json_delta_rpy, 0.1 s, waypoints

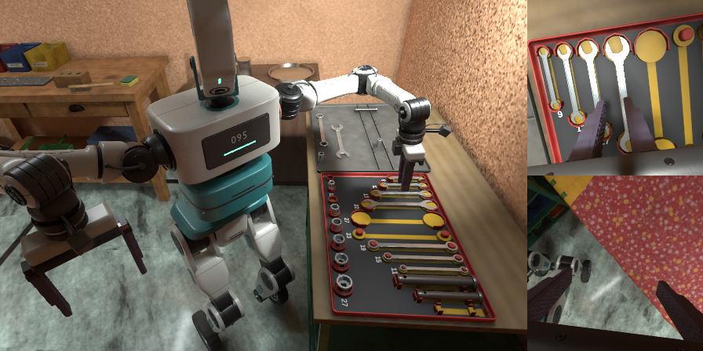R 299 -411 258, 0 0 -100, 0 -100 0, 128. L 386 439 97, 6 7 -100, 75 -66 0, 27. Base. Camera 773 -359 787, -64 44 -63, 60 80 -5

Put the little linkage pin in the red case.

{"right": {"position": {"x": 0.2, "y": -0.5, "z": 0.0}, "rotation": {"roll": -0.1, "pitch": 0.0, "yaw": 0.0}}, "left": {"position": {"x": -129.9, "y": 110.1, "z": 0.0}, "rotation": {"roll": 0.6, "pitch": -0.4, "yaw": 0.1}}}
